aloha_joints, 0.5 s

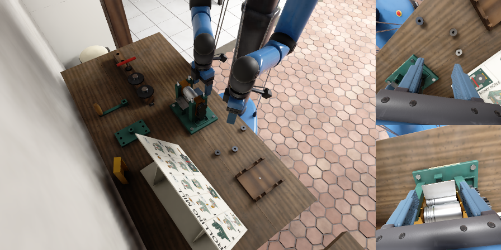R joints -39 2 102 0 -104 57, 362 15 133, 0 0 -100, 31 95 0, 76. L joints 0 3 112 0 -114 -70, 441 214 191, 1 0 -100, 94 34 1, 53. Torso joints 833. Base. Camera 909 389 880, -41 -34 -85, -62 78 -1
[-0.003, 0.049, 1.949, 0.002, -1.992, -1.218, 0.56, -0.688, 0.027, 1.789, -0.004, -1.813, 0.998, 0.81, 0.833, 0.000, 0.000, 0.000]

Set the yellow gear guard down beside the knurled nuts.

[-0.004, 0.051, 1.946, 0.002, -1.992, -1.217, 0.56, -0.575, 0.055, 1.992, -0.004, -1.989, 0.799, 0.48, 0.833, 0.000, 0.000, 0.000]
